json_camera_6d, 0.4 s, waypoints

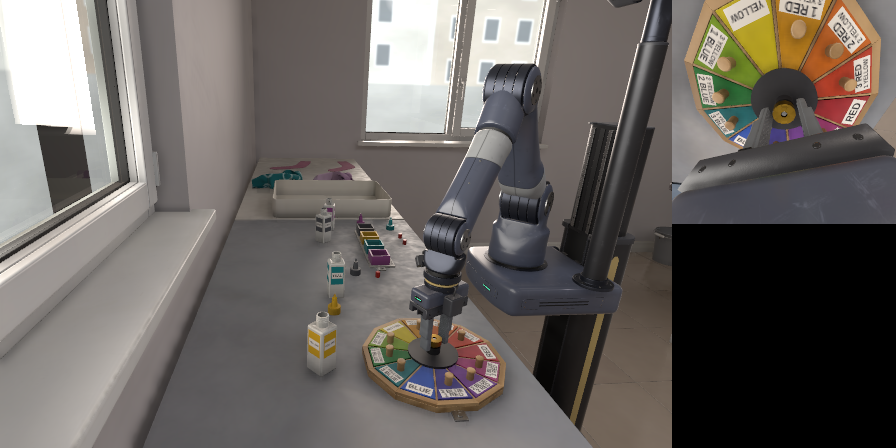R 197 231 832, -3 95 32, 85 -15 51, 38. Base. Camera 531, 3 -95 -32
{"arm": {"position": [0.197, 0.231, 0.832], "rotation": [-0.533, -0.282, 0.798, 0.846, -0.147, 0.513], "gripper": 0.038}, "base": [0.000, 0.000, 0.000]}

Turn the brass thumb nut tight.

{"arm": {"position": [0.198, 0.206, 0.824], "rotation": [-0.534, -0.283, 0.797, 0.845, -0.148, 0.514], "gripper": 0.050}, "base": [0.000, 0.000, 0.000]}
